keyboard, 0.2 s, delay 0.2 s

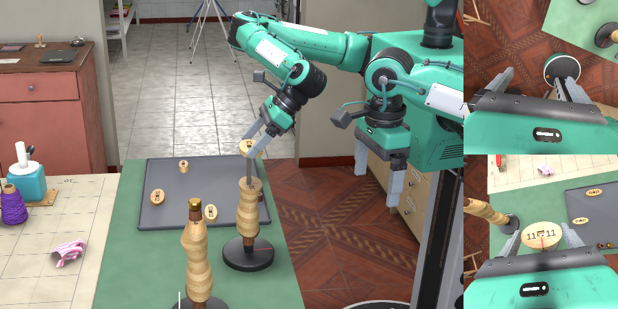R 38 564 1212, -64 77 -7, -11 0 99, 82. L 257 487 879, 0 100 0, -26 0 97, 110. Base. Camera 1714, 0 44 90, 100 1 0

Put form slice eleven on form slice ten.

R> f7 x19
